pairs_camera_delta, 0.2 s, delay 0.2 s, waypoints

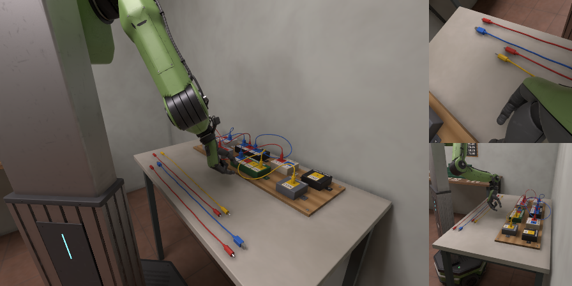R 74 95 794, 82 47 33, -33 85 -41, 13, tips 15 27 124, 15 66 125, 7 43 74, -10 40 66. Base. Camera 1258, -2 -93 -36

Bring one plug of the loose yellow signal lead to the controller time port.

position x=-19 y=+29 z=-9 rotation rx=-17.5 ry=-5.5 rz=+6.7 grip=+1 thumb thumb_x=+0 thumb_y=+0 thumb_z=+0 index index_x=+0 index_y=+0 index_z=+0 middle middle_x=+0 middle_y=+0 middle_z=+0 ring ring_x=+0 ring_y=+0 ring_z=+0 | base forward=+0 left=+0 turn_left=+0.0
